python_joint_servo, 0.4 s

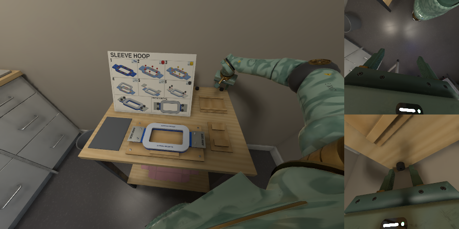R joints 96 62 -105 66 -131 72 51, 580 -598 38, 27 -38 -89, 84 55 2, 40. L joints 91 102 -72 140 138 -117 -13, 284 395 156, 0 0 -100, -100 2 0, 88. Torso joints 290. Base. Head -26 48. Camera 156 -34 473, 60 -29 -75, -43 -90 0
right.servo_j([1.677, 1.090, -1.826, 1.156, -2.281, 1.250, 0.885])
right.gripper.move(0.040)
left.servo_j([1.593, 1.777, -1.253, 2.446, 2.411, -2.044, -0.222])
left.gripper.move(0.088)
torso.move(0.290)
base.move(0.000, 0.000, 0.000)
head.move(-0.449, 0.845)

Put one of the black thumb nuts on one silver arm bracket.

right.servo_j([1.627, 1.064, -1.812, 1.084, -2.248, 1.192, 0.873])
